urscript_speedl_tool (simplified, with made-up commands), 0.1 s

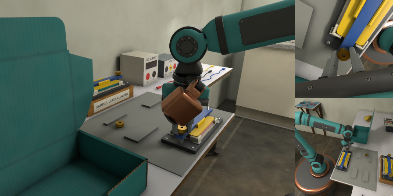R 102 302 563, 0 100 0, 99 0 13, 26. Camera 1160, 1 36 93, 100 -3 0

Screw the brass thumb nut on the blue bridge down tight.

speedl(in_tool([0.000, 0.000, 0.000, -0.01, 0.00, 2.05]), a=5)
rq_move(221)
